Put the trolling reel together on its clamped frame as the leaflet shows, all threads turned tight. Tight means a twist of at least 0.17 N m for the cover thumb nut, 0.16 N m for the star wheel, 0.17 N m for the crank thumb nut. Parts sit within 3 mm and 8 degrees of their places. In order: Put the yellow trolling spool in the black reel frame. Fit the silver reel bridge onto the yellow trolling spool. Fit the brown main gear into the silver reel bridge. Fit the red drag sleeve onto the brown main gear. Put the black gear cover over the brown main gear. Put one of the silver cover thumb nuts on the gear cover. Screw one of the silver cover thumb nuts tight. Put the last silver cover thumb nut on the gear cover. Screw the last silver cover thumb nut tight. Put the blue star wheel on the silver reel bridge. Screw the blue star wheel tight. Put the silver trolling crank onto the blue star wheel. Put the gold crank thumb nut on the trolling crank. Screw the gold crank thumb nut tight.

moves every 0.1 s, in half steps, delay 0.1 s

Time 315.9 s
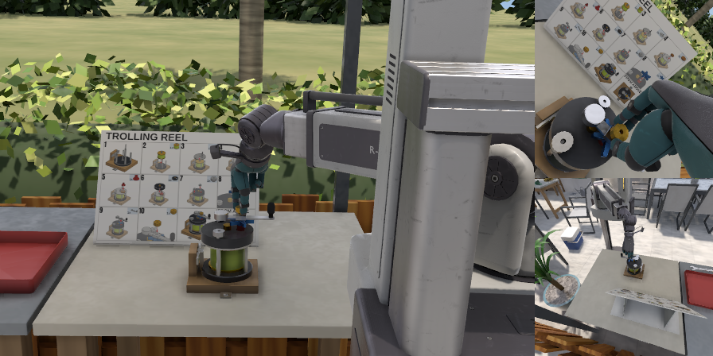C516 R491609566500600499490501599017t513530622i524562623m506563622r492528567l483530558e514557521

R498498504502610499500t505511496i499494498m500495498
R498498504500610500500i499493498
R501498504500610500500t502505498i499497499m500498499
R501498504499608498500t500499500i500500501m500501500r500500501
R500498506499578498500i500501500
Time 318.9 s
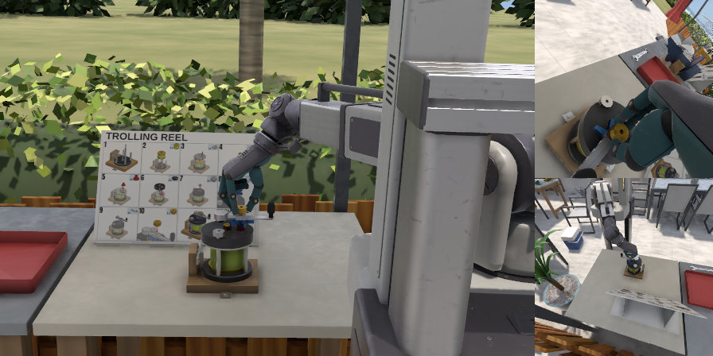C516 R491609565501600501404501471017t514530621i523562623m506562622r491531576l482531568e528557552

R500496500503610503500t506526490i498486496m499490496r500499496l501499496
R500496500503608500500t506525490r500499496l501499496
R500496500503608500500t506524491i498487497r500499496
R498496501504604502500t505521492m500491497r500499496l500500498
R498496501503602500500t505518493i498489497m500493497r500499496l500500498
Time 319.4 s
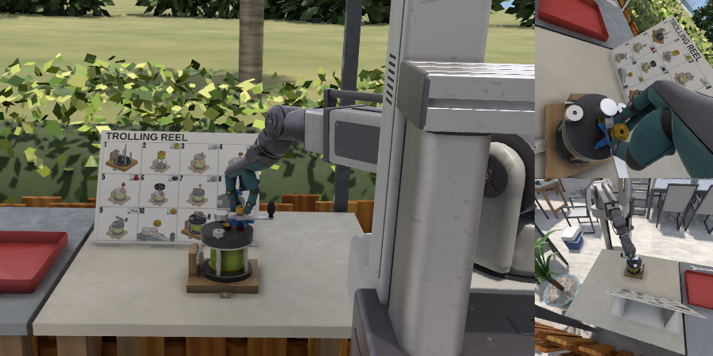C516 R491609565501600499433502574016t514531621i524562623m505562622r492529571l484530561e526557528

R498498501503604500500t505514495i498492498m501495498r500499496
R500498503503608500500t505510497i498494499m501497499r500500496l500501499
R500498503502610499500t505508498i499495499m500498499l500501499
R498498504500610500500m500497499r500500497l500501499
R498498504500608500500t505510497m500496498r500500497
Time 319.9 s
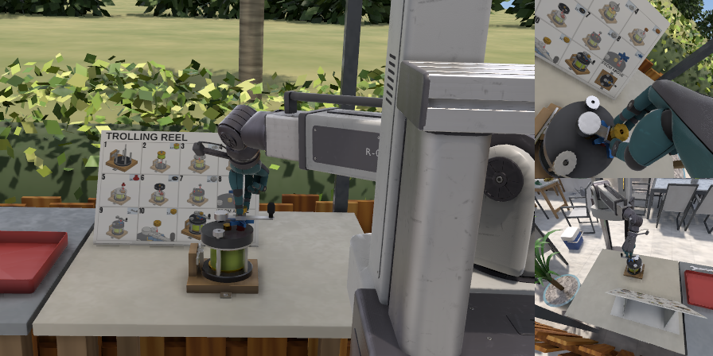C516 R491609566499600499527501596017t514530622i524562623m506563622r492528566l483530558e505557521

R501498504500608497500t502505498i499497499m500498499r500500499
R501498504499608498500t500501500i499500500m500500501r500500501
R501498504499586498500t500499500i500501500m500501500
R501498504497546497500i500501500m500501500
R501498502499518498500i500501500m500501499
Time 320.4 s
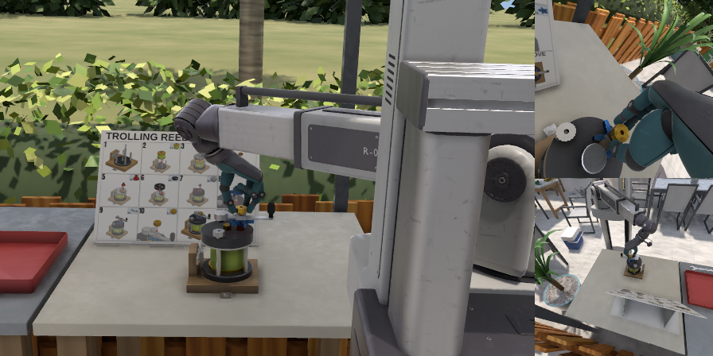C516 R491609566498600501592501539019t513529622i524562623m506564623r492528566l483531557e485557535

Rt501499500i500502501
Rt500496500i500507501m500504500r500500501l500500501
Rt500495500i500508500m500506501r500502505l500500502
Rt501497500i500506500r500501506l499500508
Ri500502499m500502500r499502508l499501507
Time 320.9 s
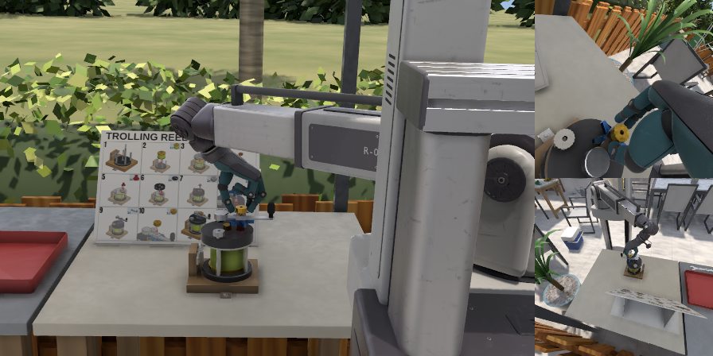C516 R491609566499600501596500526029t514525622i524569624m506569623r492529568l483531558e483557537

Rr499502506l499501507
R501500502499476498500r499502505l500501506
R500500503499432498500l500501505
R500500500500402500500l500501504
R502498499501392502500
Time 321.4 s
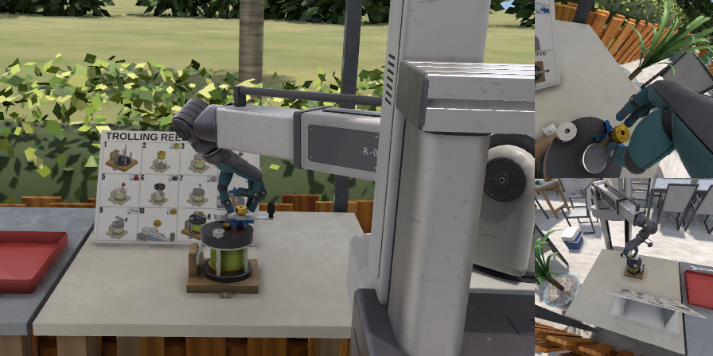C516 R490609566500600500592500540032t515524622i524571623m506571623r491531577l482532568e486557533

R502498499503388500500
R503498500503390500500
R502500499501390502500
R503498500501390502500
R503498500501392502500
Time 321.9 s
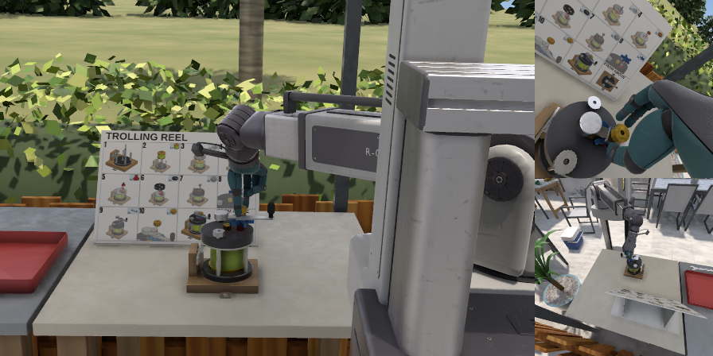C516 R490609566501600500503500600032t515524622i524571623m506571623r491532579l482532570e510557520

R504498502501396502500
R504498505503396503500
R504498505500396503500
R503498503500396503500
R503498503500392503500
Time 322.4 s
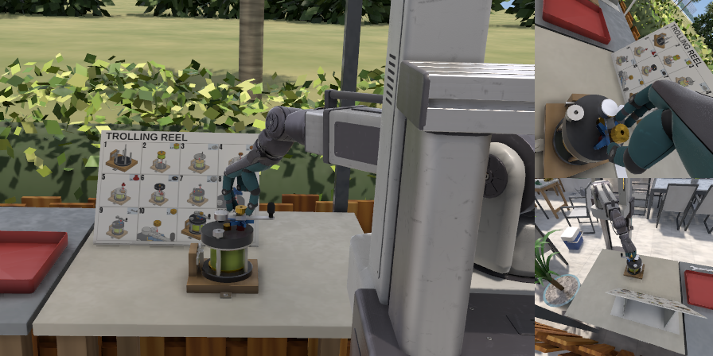C516 R490609565502600501418501557032t515524622i524571623m506571623r491532579l482532570e528557531

R503498503498390501500t500503500i500499500m500498500
R501498504497390500500t500505500i500496500m500496500
R501498504497390500500t500505500i500492500m500496500
R504500505497390500500t500504500i500496500m500496500
R503500503497424500500t500499500i500496500m500496500
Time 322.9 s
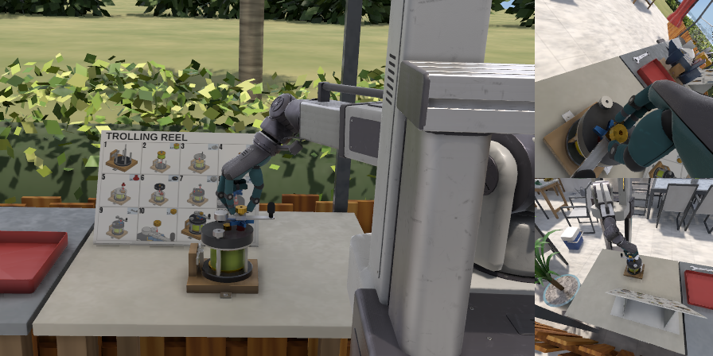C516 R490609565500600502405501469026t515527622i524568623m506568623r491532579l482532570e526557557

R500498503497508500500i500497500m500496500
R501498502498578501500t501511496i499496499m500496498r500499498l501500500
R504498499498604501500t502526491i498489497m500491496r501499496l501499497
R503498500498610501500t504534485i497484495m499487494l502499496
R500498500500610503500t505530486r500499496l502499496
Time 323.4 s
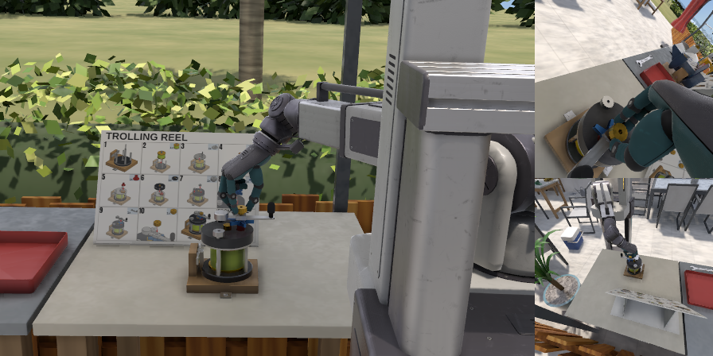C516 R490609566500600502407500464018t515529621i524563623m506562622r491531578l482532570e528557554

R500498500501608502500t507529487i498484495r500499496l502499496
R500498500501610502500t508527489i498485496m500490496r500499496l501499496
R498496501503608503500t507524490i498487496m501492496r500499496l501499496
R497496500503606503500t507520492i498490497m501494497r500499496l500500497
R497498500501604502500t507516495i498493498m500496499r500499496l500500497
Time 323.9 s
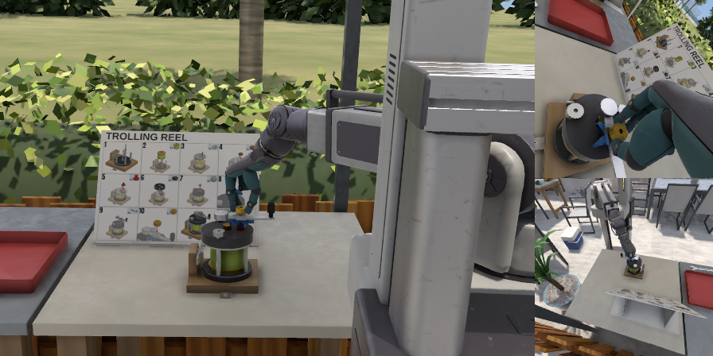C516 R491609566501600500428501569015t512531621i524562623m506561621r492530572l484530562e527557529

R497498503501604502500t507513496i498494499m500497499r500499496
R497498503501608502500t507512496i498493498m500496498r500499496l500500498
R497498505502608499500t507512496m500496498r500500496l500501498
R497498505502610499500i499492498r500500496
R497498505500610500500t507517494i499491498m500494498
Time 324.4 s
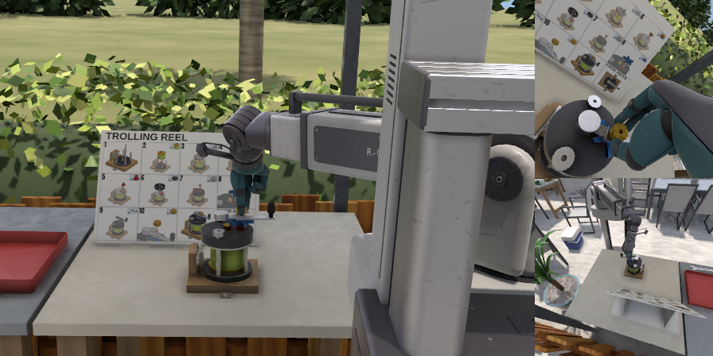C516 R491609566500600500520500598017t513530622i523563623m506562621r492528567l483530558e507557520

R498498507500608500500t505513496i499493498m500496498r500500499
R498498507500608500500t501503500i500498500m500499500r500500501
R501498507499596498500t500499500i500501500m500501500
R501498507499560498500
R501498504499512498500t501499500i500502500m500500499
